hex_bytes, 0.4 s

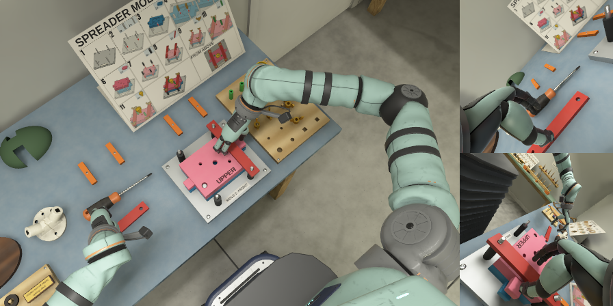R 5 877 343, -1 100 -2, -77 -2 -64, 43, tips 13 12 105, 18 67 105, 3 70 106. L -288 906 146, 0 100 1, 63 1 -78, 41, tips 13 -11 105, 18 -64 105, 3 -65 105. Base. Camera 959, 0 94 34, 100 0 0

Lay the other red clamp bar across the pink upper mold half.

8574AF6648217E8AF778A8008008008008008008007EC8027DC7F29EE7F97FA7888008007F27FE8007FC8068007FE810800800800
